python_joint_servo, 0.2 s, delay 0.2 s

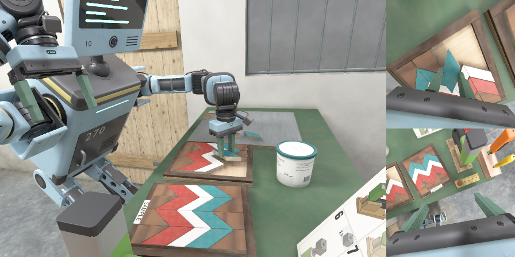R joints 163 66 -77 120 -70 115 -123, 399 -332 331, 33 -8 -94, -1 -100 8, 110. L joints 127 17 -87 75 91 -93 27, 599 73 66, -1 0 -100, -52 -85 1, 35. Torso joints 265. Base. Camera 826 -625 444, -42 83 -36, 90 42 -7
right.servo_j([2.844, 1.148, -1.338, 2.092, -1.222, 2.012, -2.141])
right.gripper.move(0.110)
left.servo_j([2.210, 0.294, -1.527, 1.314, 1.582, -1.624, 0.475])
left.gripper.move(0.035)
torso.move(0.265)
base.move(0.000, 0.000, 0.000)

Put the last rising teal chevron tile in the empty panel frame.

left.servo_j([2.203, 0.263, -1.526, 1.281, 1.574, -1.620, 0.430])
left.gripper.move(0.032)
